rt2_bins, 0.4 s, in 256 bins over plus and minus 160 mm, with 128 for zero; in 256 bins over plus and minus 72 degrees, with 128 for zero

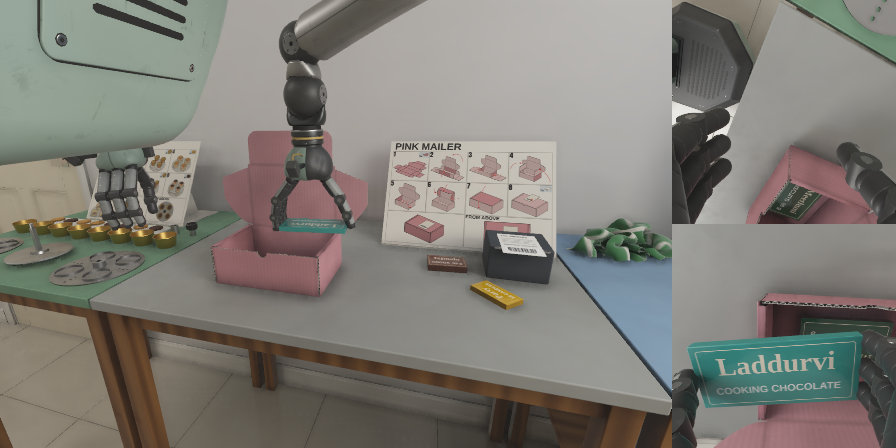R 505 -79 923, 0 0 -100, -4 100 -1, 125, tips 0 -78 144, 23 65 146, 0 65 146, -23 65 146. L 429 243 950, -1 -10 -99, 96 28 -4, 85, tips 0 52 145, 23 -50 147, 0 -51 147, -23 -51 147. Base. Camera -110 -255 1121, 93 19 -31, 19 -98 -2

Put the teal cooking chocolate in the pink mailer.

0 142 193 120 128 128 117 31 128 128 128 128 128 128 128 128 128 128 128 128 128 128 128 128 128 128 84 128 128 128 128 128 128 128 128 128 128 128 128 128 128 128
